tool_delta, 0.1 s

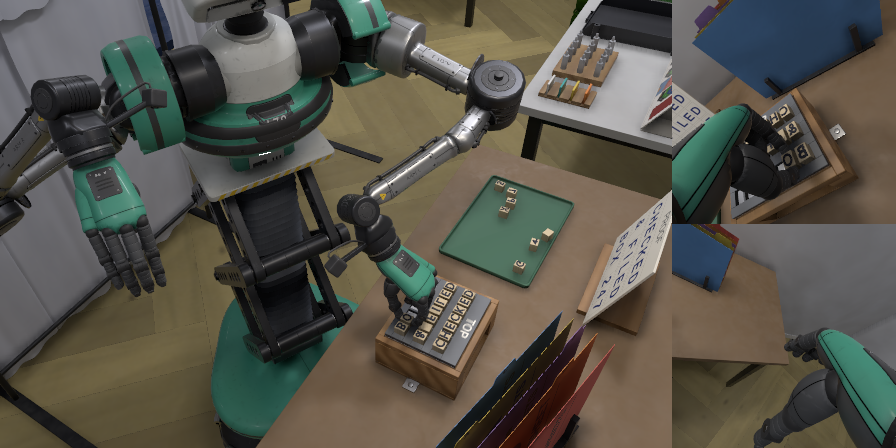R -291 589 561, 0 100 0, 48 0 -88, 96, tips 15 -12 123, 21 106 124, 4 106 125, -13 107 122, -28 104 102. L 85 854 637, 0 100 0, -85 0 53, 7, tips 15 -31 124, 15 -61 125, 7 -45 63, -10 -43 56, -22 -42 51. Base. Camera 954, -3 70 72, 100 5 0

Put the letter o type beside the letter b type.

R500500500t500500500i500500500m500500500r500500500 L500500501500500500499t500501500i500499500m500500500r500500500l500500500
